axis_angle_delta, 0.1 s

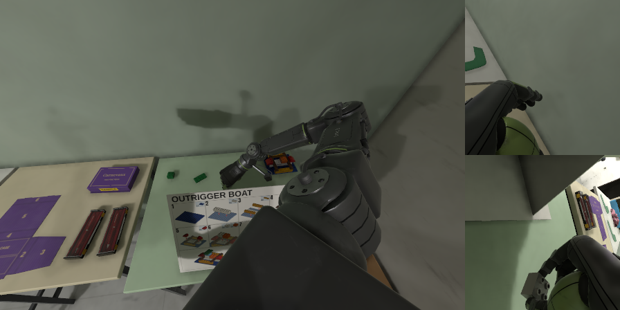R 360 -367 63, 37 -5 -93, 14 99 0, 16, tips 16 23 125, 16 64 126, 7 44 63, -10 41 57, -21 41 51. L 576 162 556, 40 -84 -37, -89 -45 4, 96, tips 15 12 123, 21 -106 124, 4 -106 125, -13 -107 122, -28 -104 102. Base. Head -50 46. Camera 75 -63 690, 45 -53 -72, -76 -64 0

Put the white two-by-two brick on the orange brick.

right position: 1.9 -2.2 3.7; rotation: 0.01 0.01 -1.00 10.4; gripper: 0.1; thumb: 0.2 1.7 -0.4; index: 0.2 -1.6 -0.5; middle: 0.0 0.1 -0.1; ring: -0.1 0.1 0.0; little: 0.0 0.0 0.0
left position: -0.1 0.0 0.0; rotation: -0.99 0.08 0.10 0.1
base: 0.0 0.0 0.0
